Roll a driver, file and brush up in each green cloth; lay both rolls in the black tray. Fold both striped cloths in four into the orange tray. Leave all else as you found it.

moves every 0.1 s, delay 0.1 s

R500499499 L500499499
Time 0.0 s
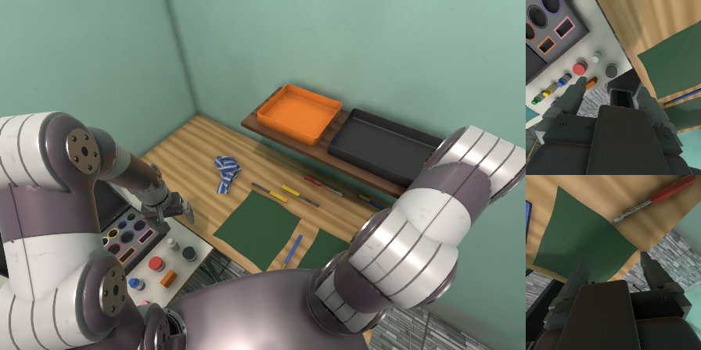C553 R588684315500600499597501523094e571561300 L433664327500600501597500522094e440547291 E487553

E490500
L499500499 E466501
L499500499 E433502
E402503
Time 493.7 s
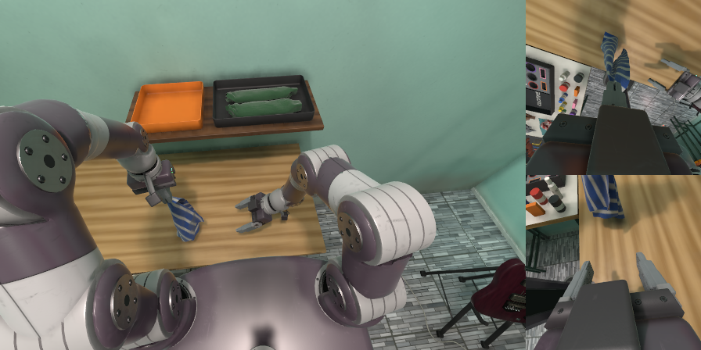C556 R479694331424564492489500599080e530592314 L435641325500600500596500528001e447537275 E494556

hold
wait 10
R490496499501500500493
R479493498500500500485
R475491498
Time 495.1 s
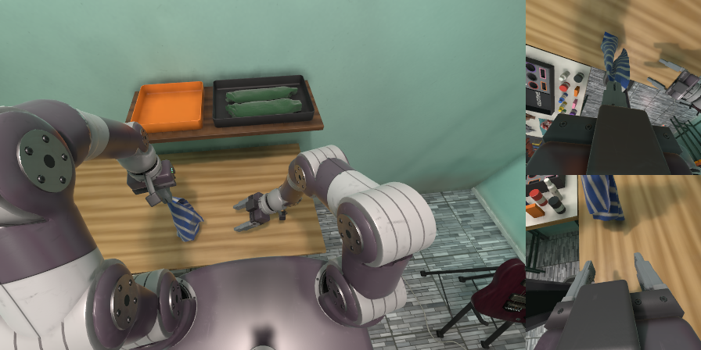C556 R474693331424564492489500599065e527591313 L435641325500600500596500528001e447537275 E494556

R476491498500500501493
R477491498
R477490498501500500492
R477490498
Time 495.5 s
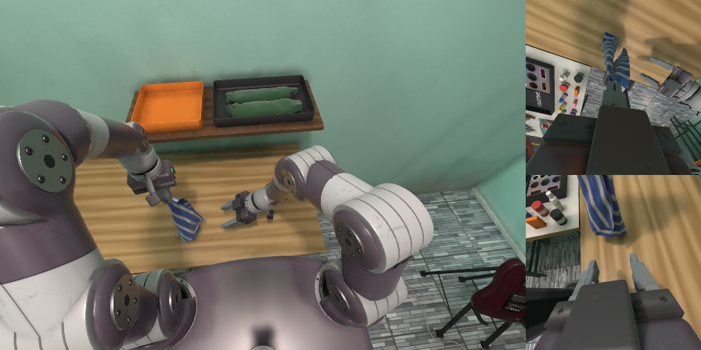C556 R463689331424564492489499599050e522589310 L435641325500600500596500528001e447537275 E494556

R479492498
R487495499
hold
hold
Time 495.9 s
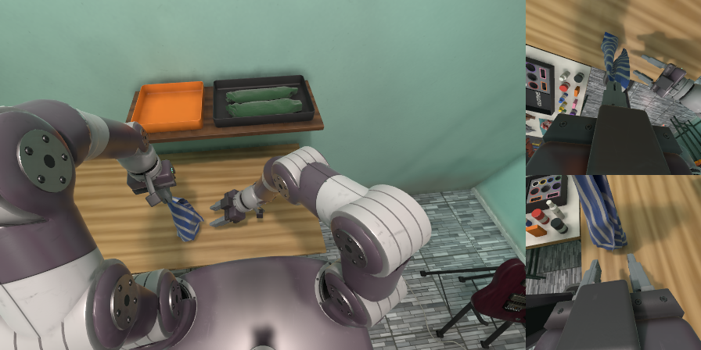C556 R457687331424564492489499599050e519588309 L435641325500600500596500528001e447537275 E494556

R501499499
R500500499500501500492
R494503499
R487506498499500500491
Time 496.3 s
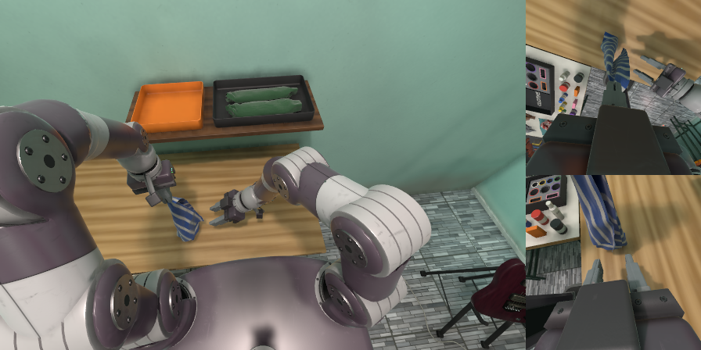C556 R456688331424564493490499599042e518589309 L435641325500600500596500528001e447537275 E494556

R484507498
R484507499
R486505499
R487502498500500501496
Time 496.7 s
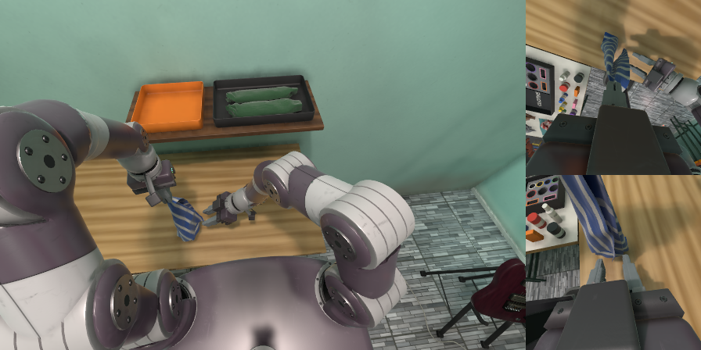C556 R449692330424564492489501599033e513593309 L435641325500600500596500528001e447537275 E494556

R487500497
R488500497
R493499499
hold
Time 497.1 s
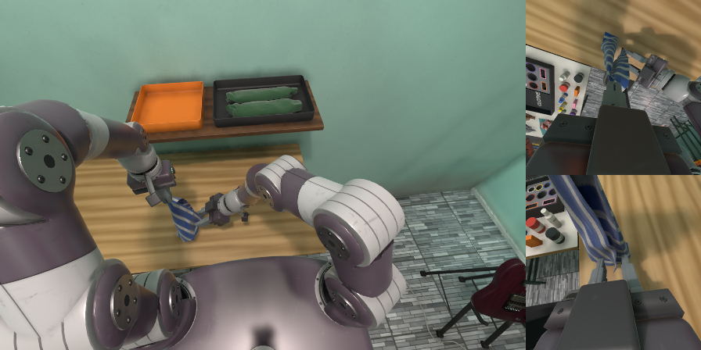C556 R444692330424564492490501599029e511595309 L435641325500600500596500528001e447537275 E494556

hold
R501499499500500500490
hold
hold
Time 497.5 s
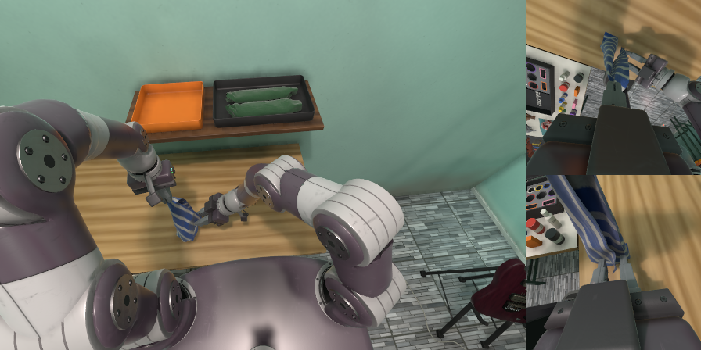C556 R444692330424564492490501599019e511595309 L435641325500600500596500528001e447537275 E494556

hold
R501500499500500500490
hold
R501499499
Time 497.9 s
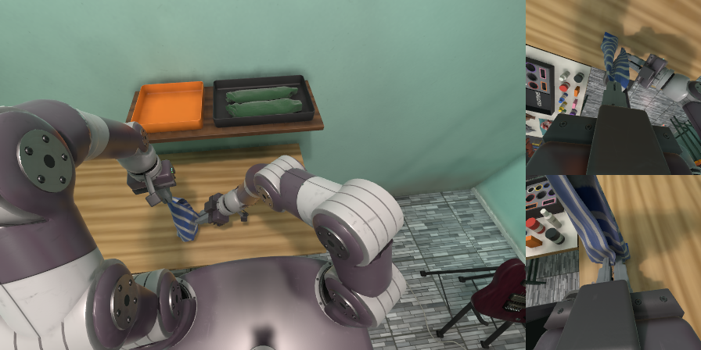C556 R444692330424564492490501599009e511595309 L435641325500600500596500528001e447537275 E494556

R501498499501500500495
R501499499501500500495
hold
hold
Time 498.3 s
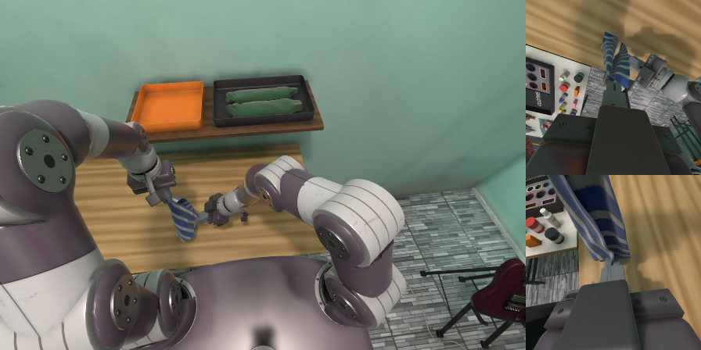C556 R444692330424564492490500599002e511595308 L435641325500600500596500528001e447537275 E494556

hold
hold
hold
hold
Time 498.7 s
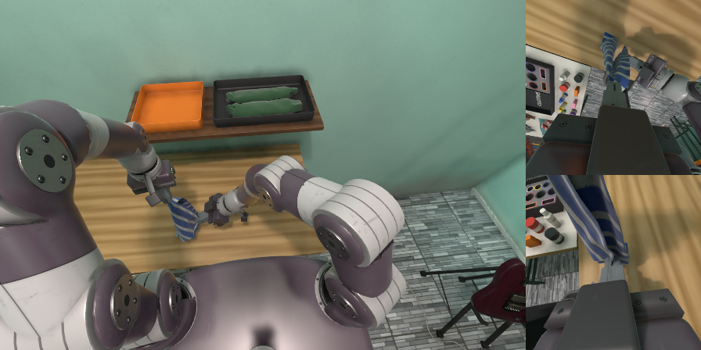C556 R444692330424564492490500599002e511595308 L435641325500600500596500528001e447537275 E494556

hold
hold
hold
hold
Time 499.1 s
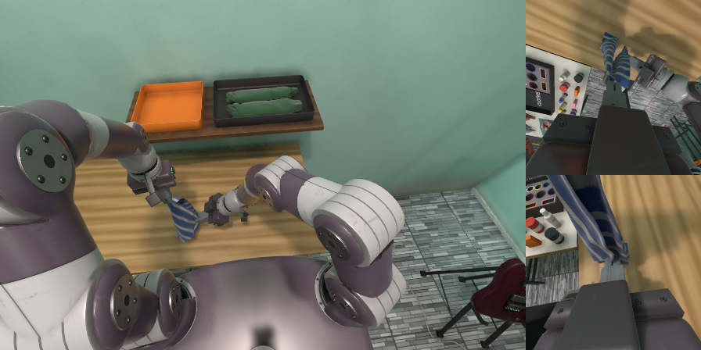C556 R444692330424564492490500599002e511595308 L435641325500600500596500528001e447537275 E494556

hold
hold
hold
hold
hold
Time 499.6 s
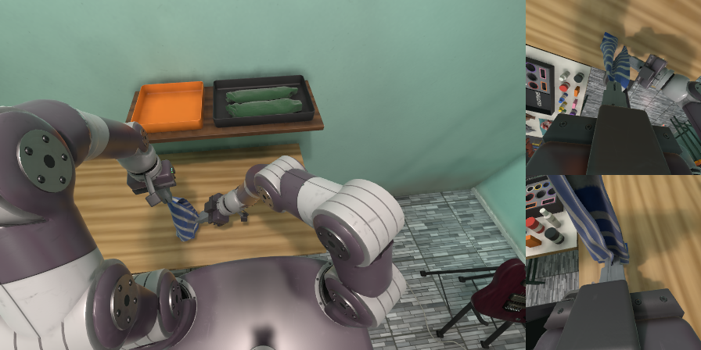C556 R444692330424564492490500599002e511595308 L435641325500600500596500528001e447537275 E494556

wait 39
R507497500500500498500 L501500499500496500500
R514495500500500496500 L502501499500493500500
R517494501501500495500 L503501500500491500500
R519494501501500494500 L504500500500490501500
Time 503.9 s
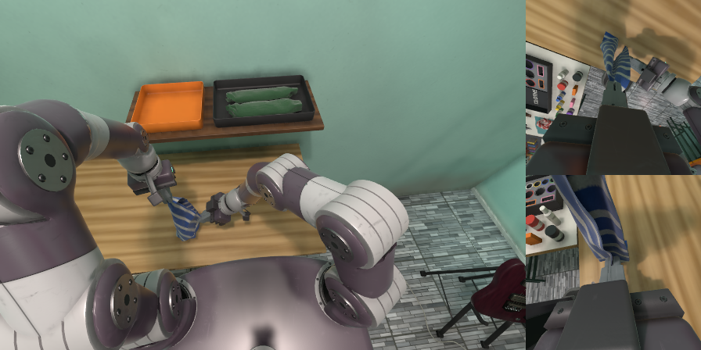C556 R448691330426567492490500599002e513591308 L436642325500600500594500534001e447537276 E494556

R520492501500500493500 L503500500501489501500
R521491502500500492500 L503501500501488500500
R522489502501500492500 L503502500500487500500
R523488501501500492500 L504502501500487500500
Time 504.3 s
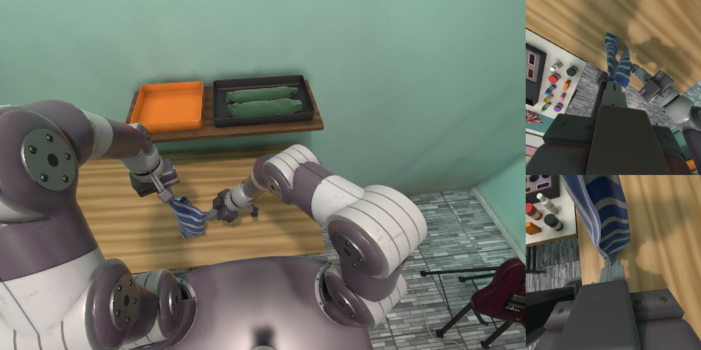C556 R457687331434575493490501599002e516583308 L437642326500600500586500550001e447537277 E494556

R523487501501500491500 L504501501500486500500
R523486502501500490500 L504501501500485500500
R522484502501500490500 L504502501501485500500
R522483501501500490500 L504502501501485500500
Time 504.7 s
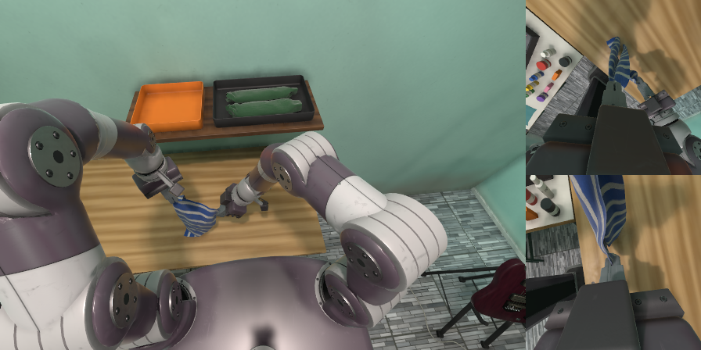C556 R466682332445583495490500600002e519572306 L438644327500600500573500568001e448538278 E494556

R521483501501500489500 L504501500500484500500
R520482502501500489500 L504502501500484500500
R520481502500499490500 L504502501500484500500
R519481501500499490500 L504502501500484500500
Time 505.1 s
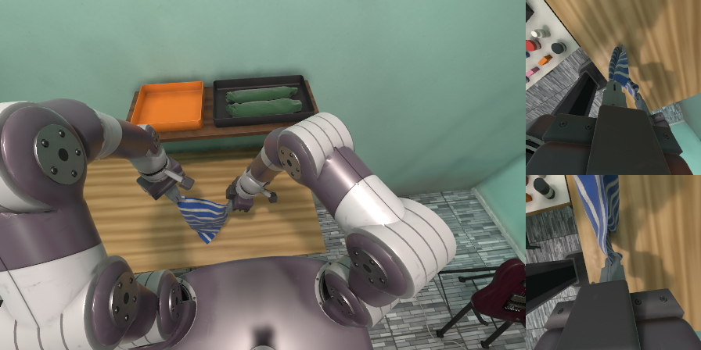C556 R475674333458591496490500600002e521561305 L440645327500600500555500584001e448538279 E494556

R517481501501500489500 L503501501500485500500
R516480501501500489500 L503501501501485500500
R515480500500500490500 L504502501501485501500
R514481500500500490500 L504502500500485501500
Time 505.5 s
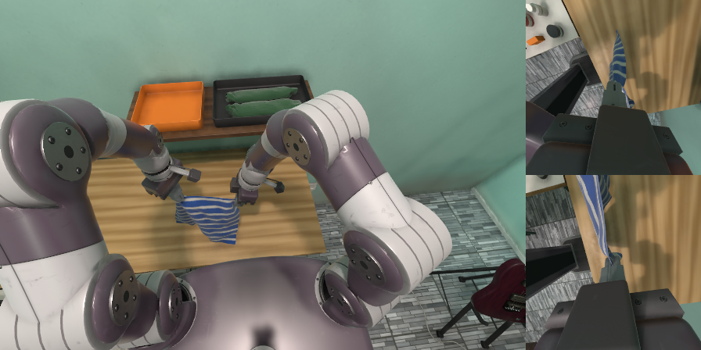C556 R483665334472596497490500599002e521552303 L441646328500600500533500594001e448539280 E494556

R512481501501500491500 L504501500500486500500
R511481501501500491500 L503502500500486500500
R510482500501500491500 L503502500500487500500
R508483500501500492500 L503501501500488500500
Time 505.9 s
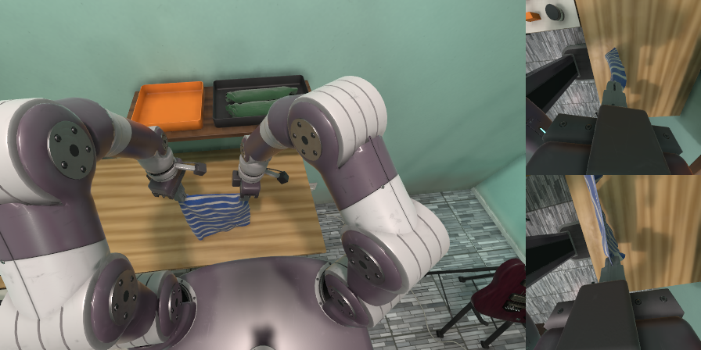C556 R488657335485599498490500599002e522546299 L442647329500600500511500599001e448539282 E494556

R507483500501500492500 L503501501500489500500
R507484500500500493500 L503501500501490500500
R506487499500500494500 L503501500501491500500
R504489499500500495500 L502500500500492500500
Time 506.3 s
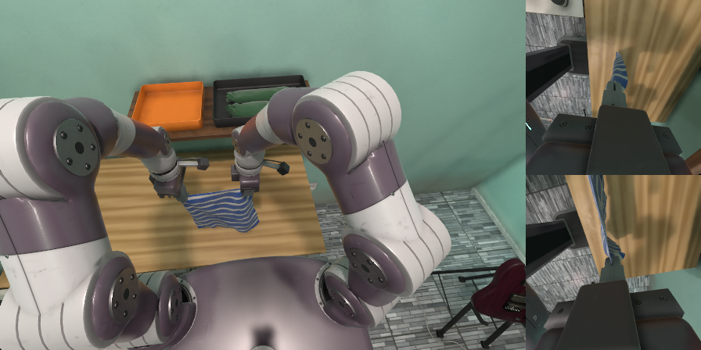C556 R491650335496600499490500599002e523543296 L443648330500600500495500600001e449540283 E494556

R502493499500500497500
hold
hold
hold
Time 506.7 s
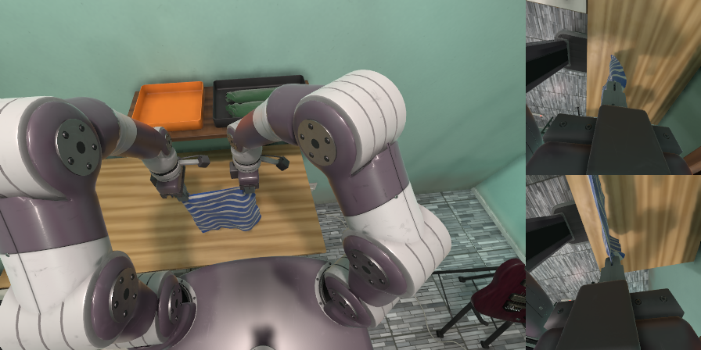C556 R492648335500600499490501599002e523543295 L443648330500600500490500599001e449540283 E494556

hold
hold
hold
hold
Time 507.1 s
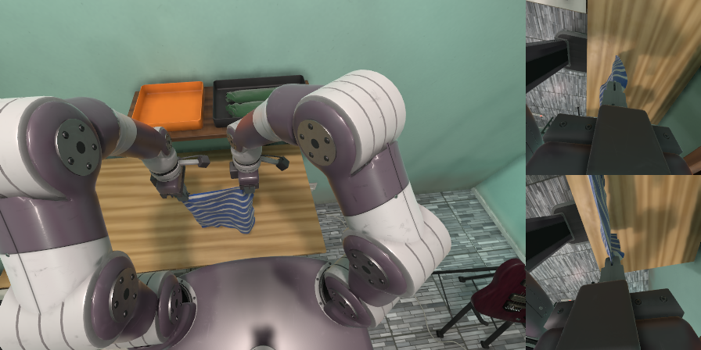C556 R491648335500600499490501599002e523543295 L443648330500600500490500599001e449540283 E494556

hold
hold
hold
hold
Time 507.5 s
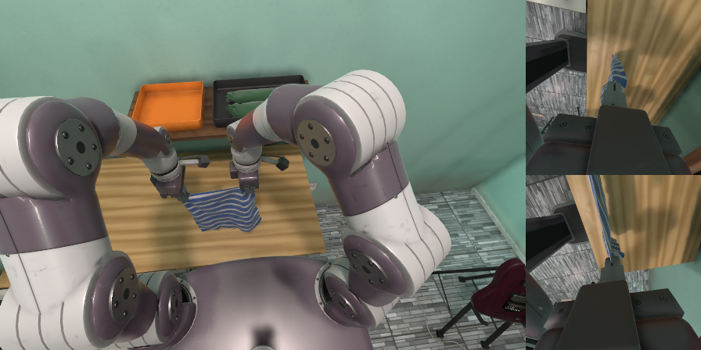C556 R491648335500600499490501599002e523543295 L443648330500600500490500599001e449540283 E494556

hold
hold
hold
hold
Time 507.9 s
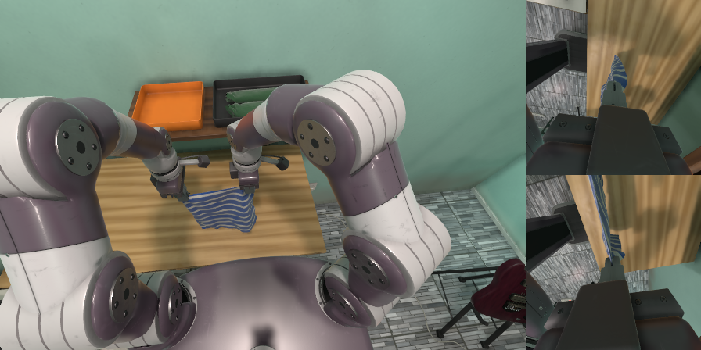C556 R491648335500600499490501599002e523543295 L443648330500600500490500599001e449540283 E494556

hold
L501499499500499500500
hold
hold
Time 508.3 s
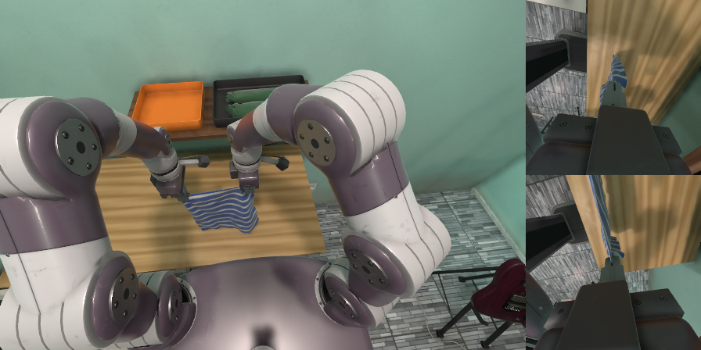C556 R491648335500600499490501599002e523543295 L444648330500600500489500599001e449540283 E494556

hold
hold
hold
hold
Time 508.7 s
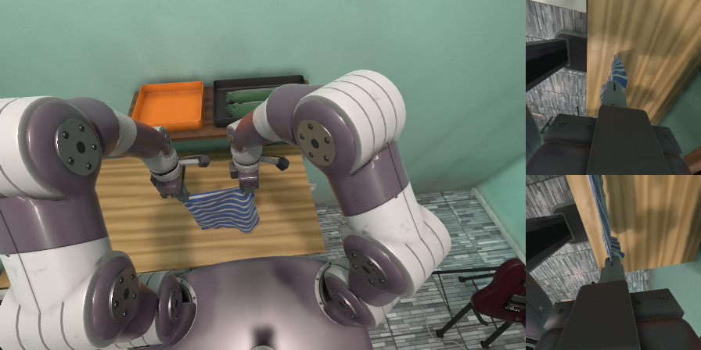C556 R491648335500600499490501599002e523543295 L444648330500600500489500599001e449540283 E494556

hold
hold
R501499501 L500500500
R501501509501500498500 L499501508
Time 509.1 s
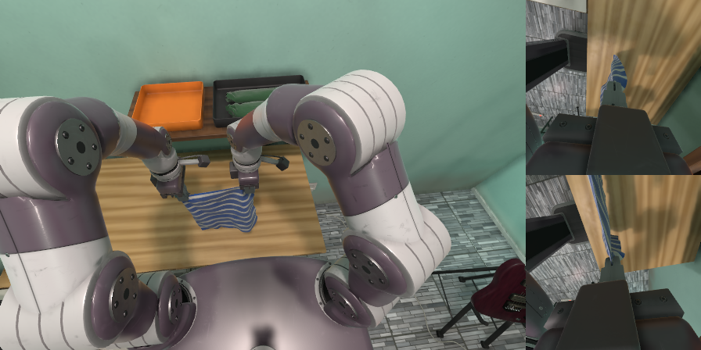C556 R491648335500600499490501599002e523543296 L444648330500600500489500599001e449540283 E494556

R501503518501500496500 L497502517
R501503522500500496500 L496504522
R501503522500500496500 L496504522
R501503519501500496500 L497503518
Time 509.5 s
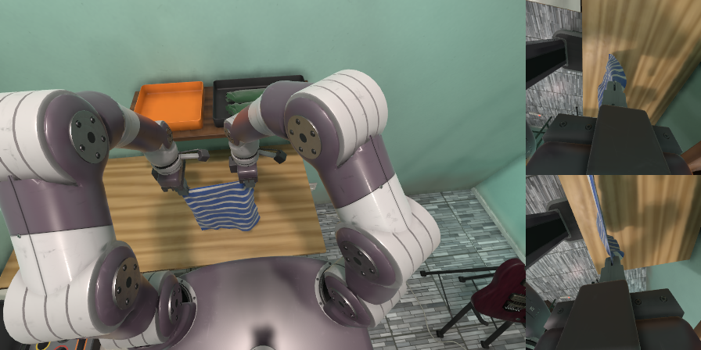C556 R492649343505600499490501599002e520547302 L442650337500600500489500599001e448543291 E494556

R501503515501500497500 L498502515
R501503513501500497500 L499502513
R501503513501500497500 L499503513
R501503514501500497500 L498503514
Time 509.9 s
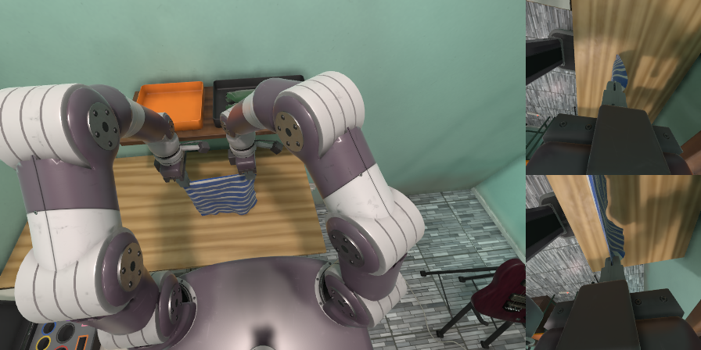C556 R492651350510599500490501599002e517551307 L441651345500600500489500599001e447546296 E494556

R501502513501500497500 L498503513
R501501508 L499501507
hold
hold
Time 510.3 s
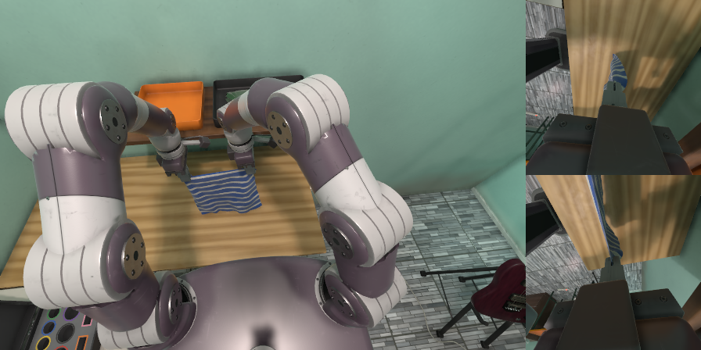C556 R492652355514599501490501599002e516553309 L440653349500600500489500599001e447547298 E494556

hold
L500499499
hold
hold
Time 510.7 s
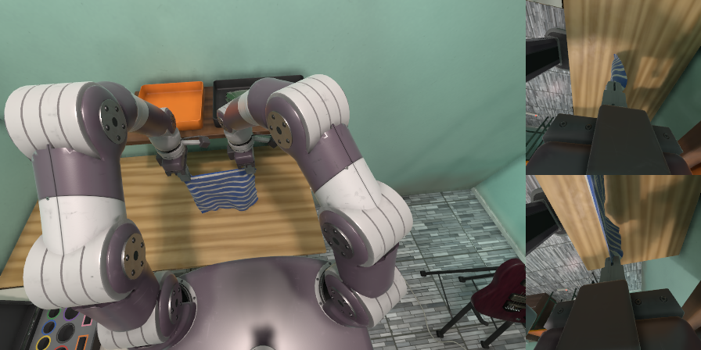C556 R492652355513599501490500599002e516553309 L440652349500600500489500599001e446547299 E494556

hold
R501499498
hold
hold
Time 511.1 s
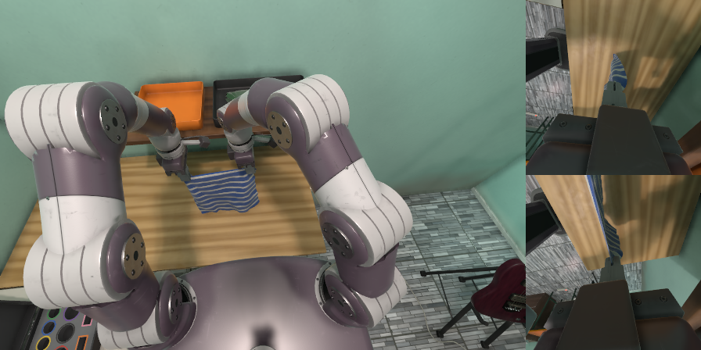C556 R491652355513599501490500599002e516553309 L440652349500600500489500599001e446547299 E494556

hold
hold
hold
hold
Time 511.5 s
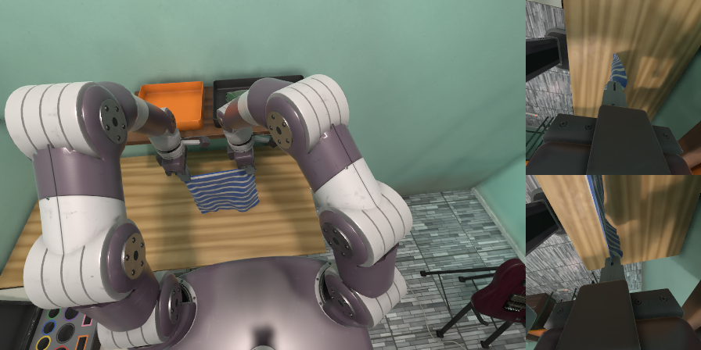C556 R491652355513599501490500599002e516553309 L440652349500600500489500599001e446547299 E494556

hold
hold
R502505498 L500505498
R502511497 L500511498
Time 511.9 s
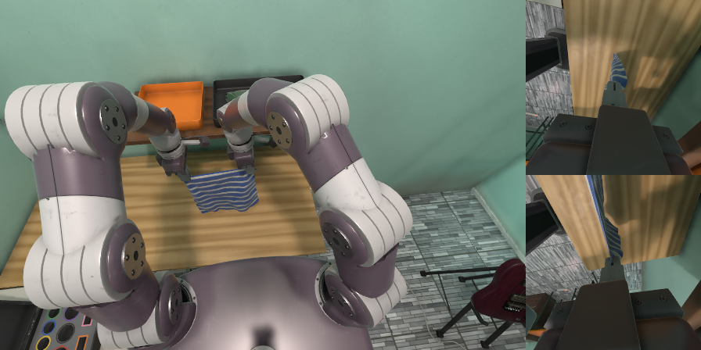C556 R491652355513599501490500599002e515553309 L440653349500600500489500599001e446548299 E494556

R502514498 L499513498
R502513497 L499513497
R502511494 L500512494
R502510491 L501510490
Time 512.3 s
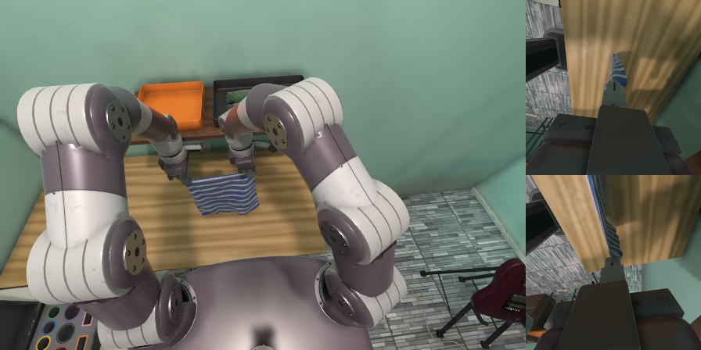C556 R492659354514599501490500599002e514556310 L440659349500600500489500599001e446550302 E494556

R502509489 L501509488
R503509488 L501509488
R503510486 L501509486
R503510482 L502510482
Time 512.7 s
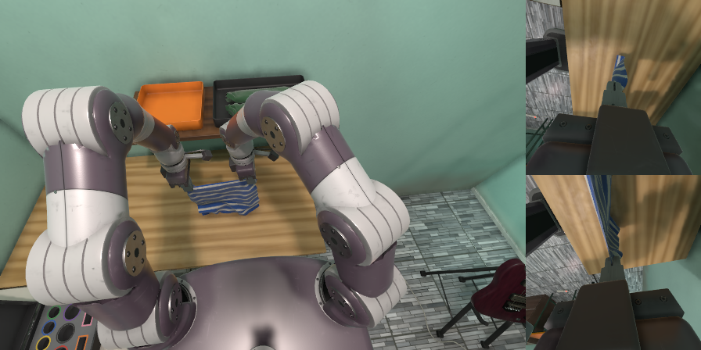C556 R492663350513599501490500599002e513556310 L441663344500600500489500599001e446551302 E494556

R503510480 L502510481
R503510480 L502510480
R503511480 L502511479
R503513479 L501512480
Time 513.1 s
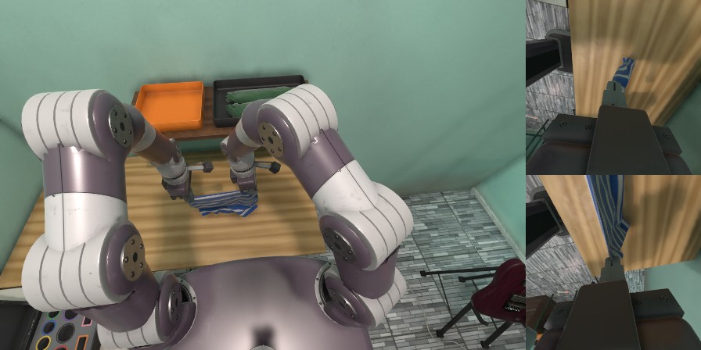C556 R493668343513599501490500599002e512556308 L442668337500600500489500599001e446551301 E494556

R503514479 L501513480
R503514479 L502514479
R503513480 L502514479
R504514479 L502513480
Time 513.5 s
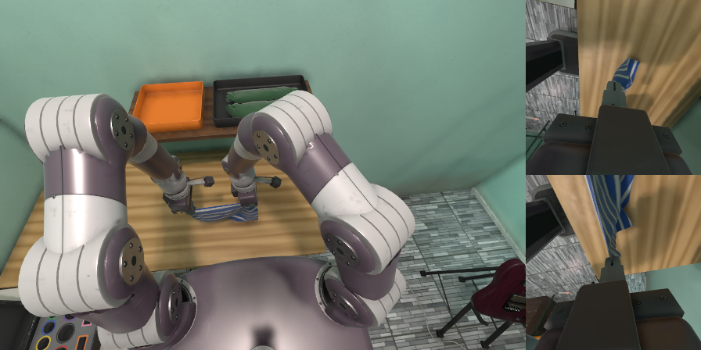C556 R494674334514599501490500599002e510558306 L442675328500600500489500599001e446553301 E494556

R504515479 L502514479
R503516479e497503497 L502515479e499508508
R503516479e491507499 L502516480e499504505
R503516480 L502516480
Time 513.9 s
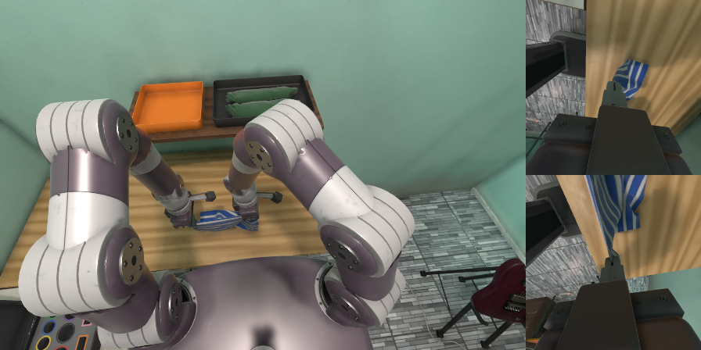C556 R495681326513599501490500599002e506561305 L443682320500600500489500599001e445557304 E494556

R503516479 L503516480
R504516480e497505498 L503515480e498512509
R503513483e493509497 L502512483
R502510487e497504498 L501509488e498509509
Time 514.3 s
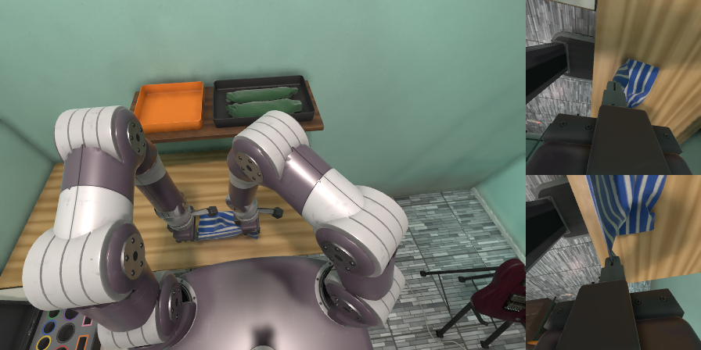C556 R496689318513599501490500599002e503565304 L444689312500600500489500599001e445562307 E494556

R503508489e497506497 L501508490e499508508
R503507491e497505498 L501507492e499508505
R502504493 L501504494e500505502
L501500497e500501501
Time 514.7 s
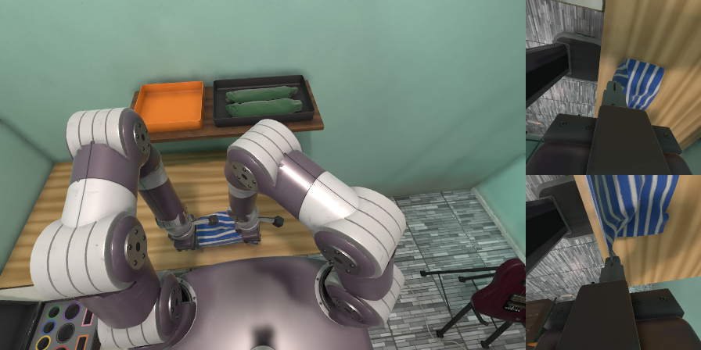C556 R496692315513599501490500599002e502567302 L444692309500600500489500599001e444565309 E494556

hold
hold
hold
hold
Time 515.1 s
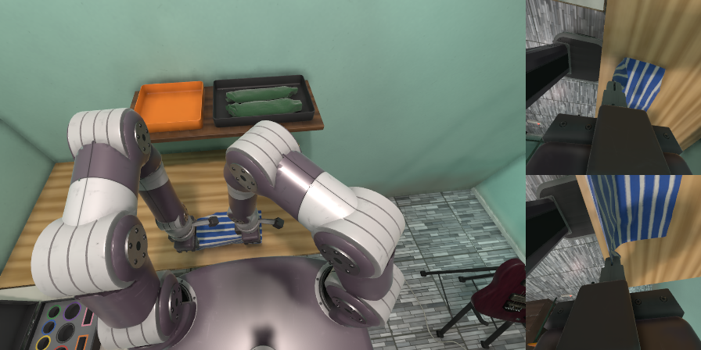C556 R496692314513599501490500599002e501567302 L444692308500600500489500599001e444565309 E494556

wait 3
R502500495 L501500494
R502501490 L501500490
R502501487 L501500488
R502500487 L502500487
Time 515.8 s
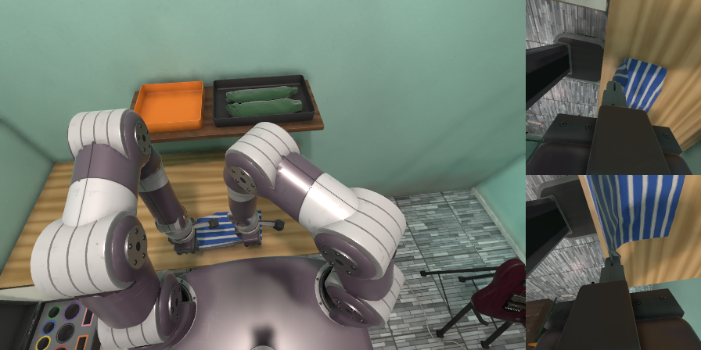C556 R496692311514599501490500599002e501567300 L445692306500600500489500599001e444565309 E494556

R502499489 L502500488
R502499490 L501500490
R502500490 L501500490
R502500490 L502499490
